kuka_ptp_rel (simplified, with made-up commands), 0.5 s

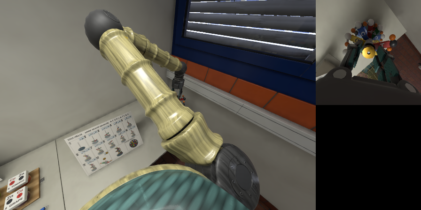R joints 120 -6 -64 115 69 -59 150, 520 -624 307, 1 0 -100, -92 -39 0, 42. Torso joints 783. Base. Head -42 43. Camera 112 -56 837, 54 -49 -68, -67 -74 0

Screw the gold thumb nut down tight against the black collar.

PTP_REL {A1 5.67, A2 3.25, A3 5.38, A4 -0.12, A5 -6.17, A6 6.43, A7 -43.38}
